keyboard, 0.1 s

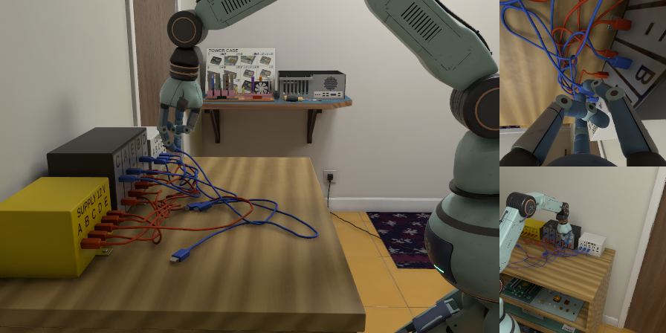R -165 232 1048, -16 98 11, -92 -19 35, 22, tips 0 28 102, 11 3 148, -16 5 152. Base. Camera 1160, 0 26 96, 100 1 0

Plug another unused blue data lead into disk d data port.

> a7 f5 w1 i1 q2 x14
